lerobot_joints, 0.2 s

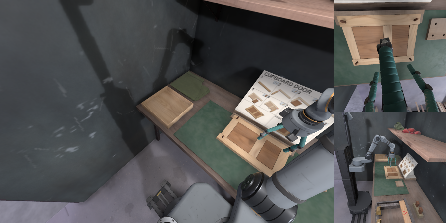R joints -10 10 18 107 -17 62 -57, 560 32 1002, 4 0 -100, 65 -76 2, 116. Torso joints 764. Base. Camera -8 221 1590, 43 43 -80, 71 -71 0
{"j1.pos": -10.2, "j2.pos": 9.6, "j3.pos": 18.3, "j4.pos": 106.9, "j5.pos": -16.5, "j6.pos": 61.6, "j7.pos": -56.5, "grip.pos": 90, "t1.pos": 764.1, "forward.pos": 0.0, "left.pos": 0.0, "turn_left.pos": 0.0}

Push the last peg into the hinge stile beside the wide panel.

{"done": true}
